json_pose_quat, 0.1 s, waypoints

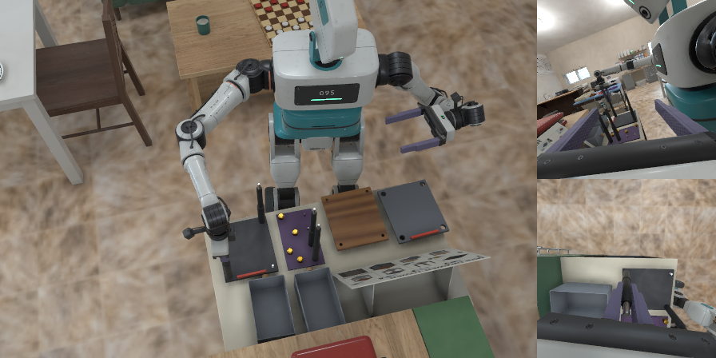R 588 -346 191, 0 0 -100, -100 -5 0, 17. L 264 216 334, 20 -98 -7, -96 -18 -19, 128. Base. Camera 1310 -185 1819, -52 -1 -85, 4 100 -3
{"right": {"position": [0.588, -0.346, 0.191], "rotation": [0.001, 0.725, -0.689, 0.001], "gripper": 0.017}, "left": {"position": [0.264, 0.216, 0.334], "rotation": [0.378, 0.519, -0.515, 0.567], "gripper": 0.128}, "base": [0.000, 0.000, 0.000]}

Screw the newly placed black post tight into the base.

{"right": {"position": [0.588, -0.343, 0.191], "rotation": [0.001, 0.623, -0.782, 0.001], "gripper": 0.000}, "left": {"rotation": [0.378, 0.519, -0.515, 0.568]}}
